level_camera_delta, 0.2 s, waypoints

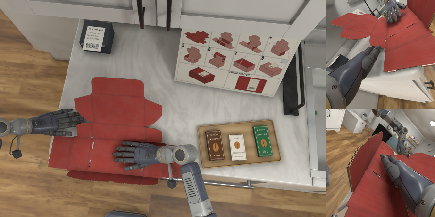R -89 1105 129, -29 96 2, -95 -29 8, 29, tips 56 104 74, 27 143 97, 5 152 103, -18 145 97, -40 123 85. L -410 1099 250, 22 97 6, -93 22 -29, 29, tips 55 -104 74, 27 -143 96, 4 -153 102, -18 -145 98, -40 -123 85. Base. Camera 1990, 0 95 30, 100 -1 0

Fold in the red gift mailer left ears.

R495526501500500500501t500500500i500500500m500502499r500499500l500500500 L500500496500502500500t500500500i500499501r500500500l500499499 B500500500
